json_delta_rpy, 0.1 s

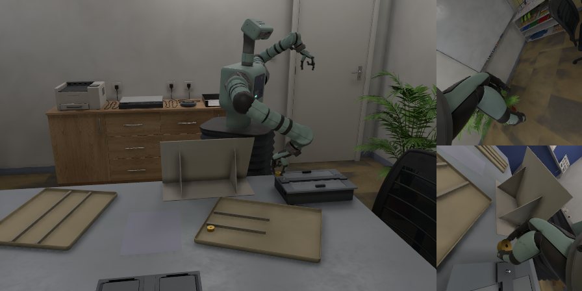R 307 -416 131, 1 -1 -100, -100 9 -1, 11, tips 13 23 104, 12 56 105, 6 38 52. L 262 462 489, 0 0 -100, -100 0 0, 34, tips 12 -7 105, 12 -72 105, 5 -37 62. Base. Camera 632 -1883 742, -36 88 -31, 92 38 0

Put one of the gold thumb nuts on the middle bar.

{"right": {"position": {"x": 5.1, "y": 15.7, "z": 0.7}, "rotation": {"roll": 0.0, "pitch": 0.2, "yaw": -2.5}, "grip": 0.00}, "left": {"position": {"x": 0.3, "y": 0.4, "z": -0.2}}}
